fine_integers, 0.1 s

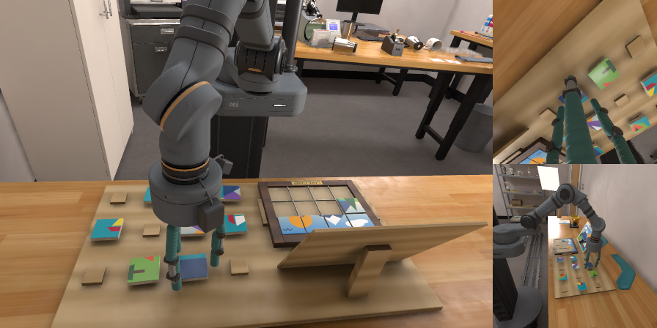R 588 -144 39, -1 0 -100, 4 -100 0, 72. Base. Camera 931 -130 483, -81 16 -56, 14 99 8
58846,-14395,3914,-31396,-573,113,7201,0,0,0

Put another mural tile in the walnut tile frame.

58830,-14393,3923,-31397,-575,116,4797,3,-1,0
